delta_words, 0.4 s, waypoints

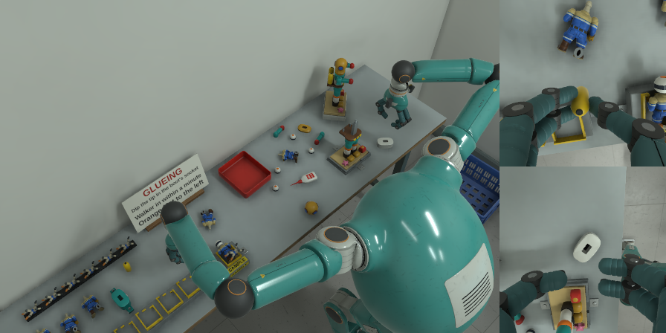R 457 1355 1218, 1 100 0, 65 -1 -76, 29, tips 0 -24 130, 12 23 131, -12 22 130. L -239 1387 719, 0 100 0, 89 0 45, 9, tips 0 13 145, 12 -13 147, -12 -12 147. Base. Camera 1475, -3 80 60, 100 3 0

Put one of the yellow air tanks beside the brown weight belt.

R right 0 open 1t500499500i500500500m500500500 L right 48 up 11 away 40 ccw 1 close 9t500490496i500508497m500509497 B500500500
